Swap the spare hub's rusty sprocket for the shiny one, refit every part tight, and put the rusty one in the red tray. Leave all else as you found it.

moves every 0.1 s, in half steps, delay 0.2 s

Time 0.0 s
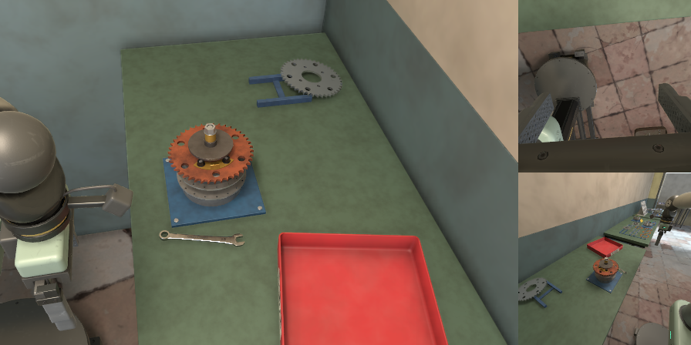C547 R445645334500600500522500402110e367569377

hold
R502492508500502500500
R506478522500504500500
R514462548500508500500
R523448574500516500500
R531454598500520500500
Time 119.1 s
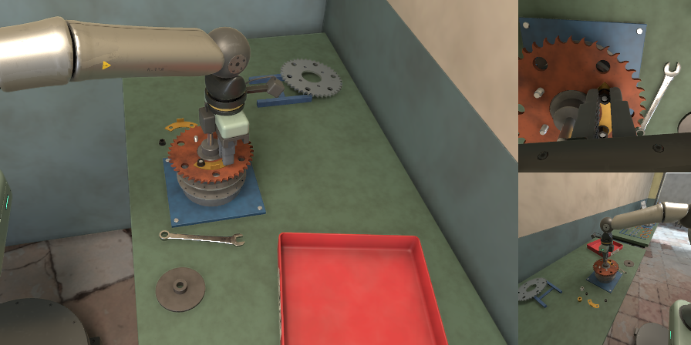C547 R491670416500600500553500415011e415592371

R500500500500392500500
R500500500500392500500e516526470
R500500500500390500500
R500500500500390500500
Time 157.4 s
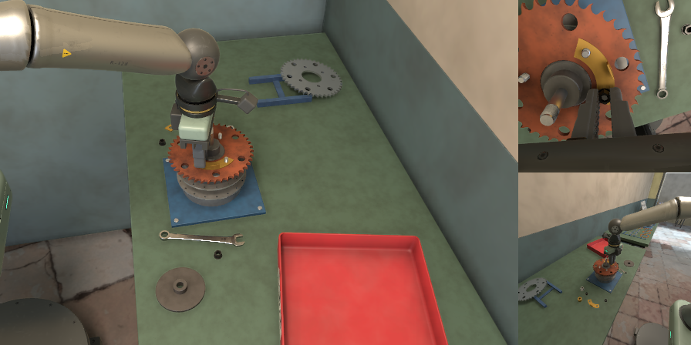C547 R480669413500600500514500401011e405585369

R498500500500392500500
R498500500500392502500
R498500500500392502500e522528464
R500500500500392500500
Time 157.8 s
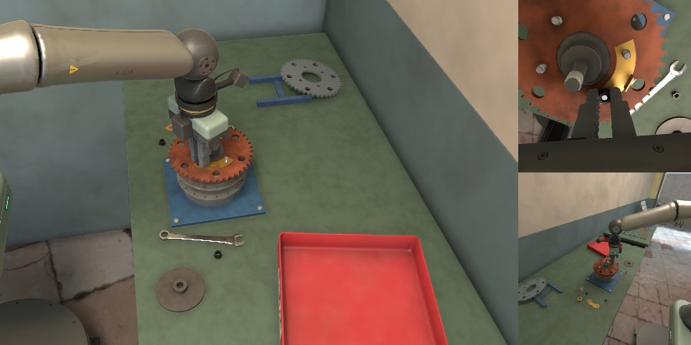C547 R480669413501600500582500442011e408590362

R500500500500394500500
R500500500500394500500e522536466
R500500500500392500500
R500500500500392500500
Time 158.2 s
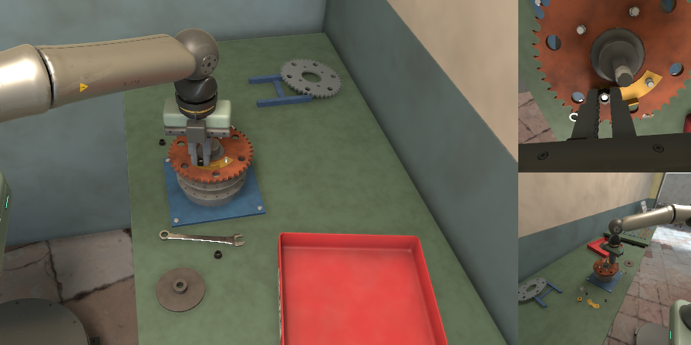C547 R480669413500600500598500520011e412597354

R500500500500398500500e522540472
R500500500500420500500
R500500500500446502500
R500500500500472500500
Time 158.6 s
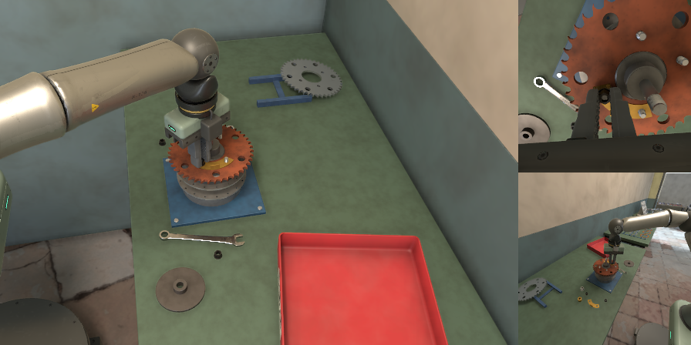C547 R479669413500600500556500583011e417604348

R500500500500492500500
hold
hold
R500500500500500500510
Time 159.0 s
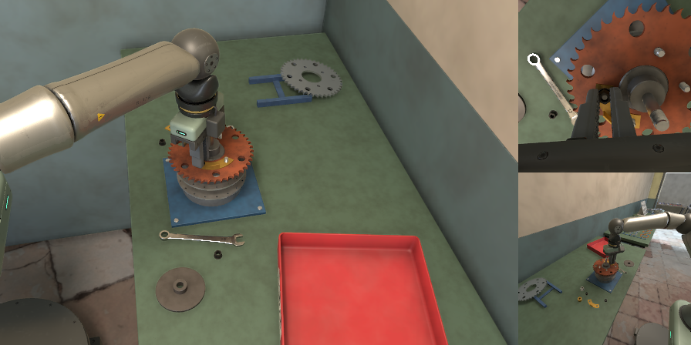C547 R479669413500600500540500592011e417605348

R500500500500500500506
hold
hold
R500496500500510500500
R500488500500524500500
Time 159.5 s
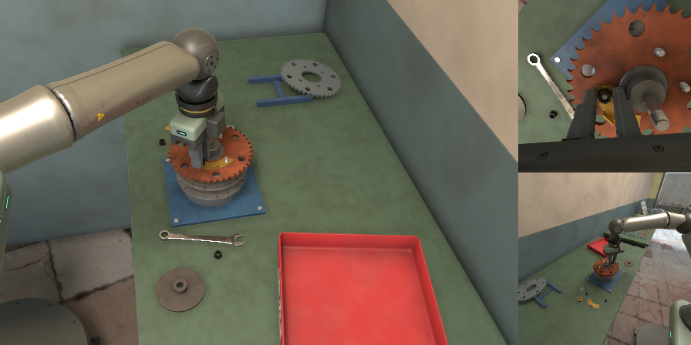C547 R480669413500600500540500592017e417605348

R498486500500550500500
R500492500500582500500e484470518
R500498500500602500500e482468524
R500500500500608500500
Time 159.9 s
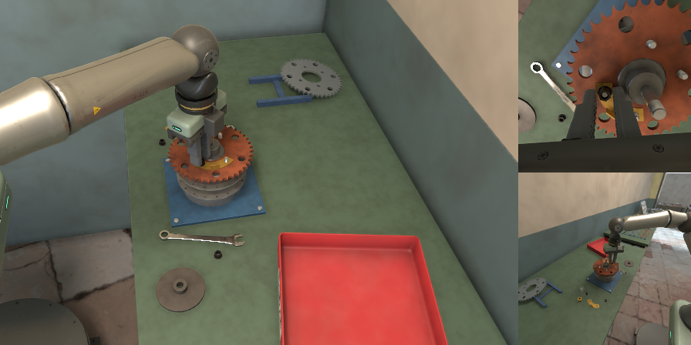C547 R479667413500600500565500576017e415601350

R500500500500608500500
R500500500500608500500e480468530
R500500500500608500500
R500500500500608500500
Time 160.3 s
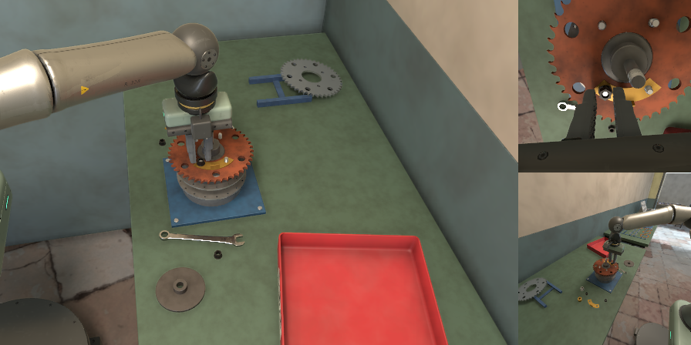C547 R479667413500600500600500505017e410593357

R500498500500608500500e482474534
R500498500500608500500
R500500500500608500500
R500500500500608500500e484482532
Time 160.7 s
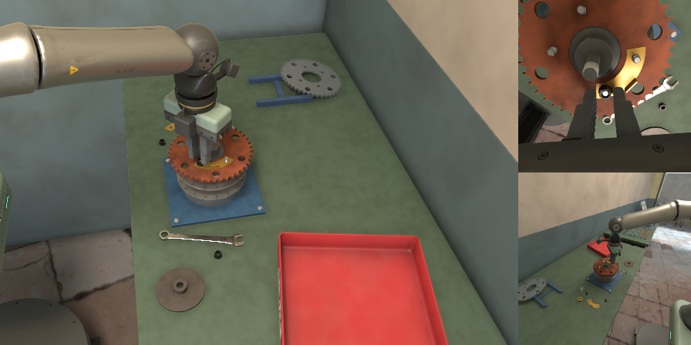C547 R479667413500600500572500431017e406587365

R500500500500610500500
R500500500500610500500
R500500502500608500500e488486526
R500500498500608500500
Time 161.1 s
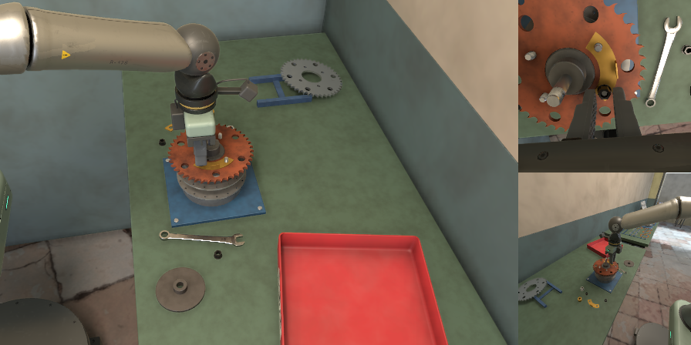C547 R479667413500600500497500400017e403583373

R500500498500608500500
R500500502500608500500
R500500500500608500500e492494520
R500500500500608500500
